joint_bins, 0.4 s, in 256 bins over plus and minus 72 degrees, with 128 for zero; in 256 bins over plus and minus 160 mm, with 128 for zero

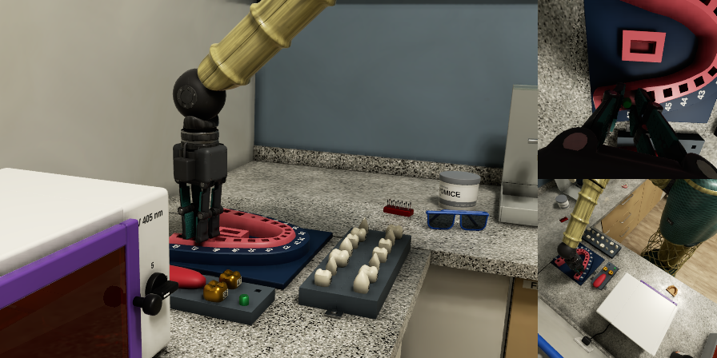R joints 125 -4 14 78 -13 -48 102, 877 -57 60, 1 -2 -100, -99 -14 0, 19. Torso joints 667. Base. Camera 117 578 380, 67 -71 -23, -72 -69 2

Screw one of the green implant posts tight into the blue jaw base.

125 139 143 129 104 125 61 43 127 128 128 128
